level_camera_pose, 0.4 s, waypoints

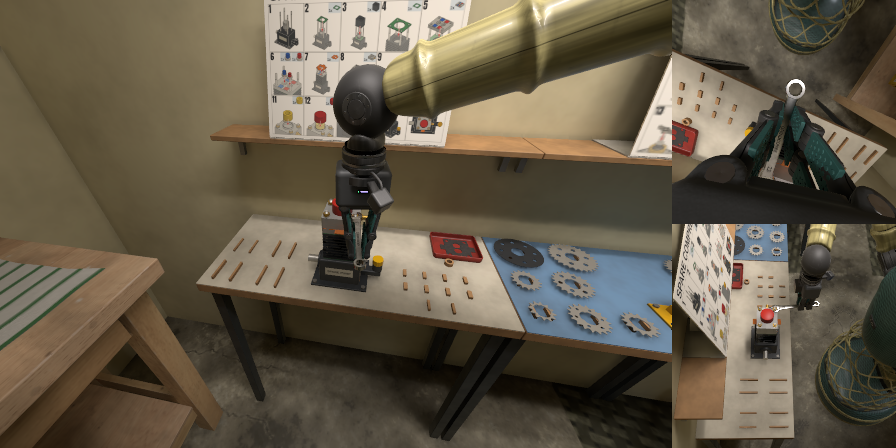R 41 291 359, 1 100 0, -100 1 3, 12. Camera 509, 0 57 82, 100 0 0
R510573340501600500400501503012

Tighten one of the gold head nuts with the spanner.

R498573343499600499410499544000
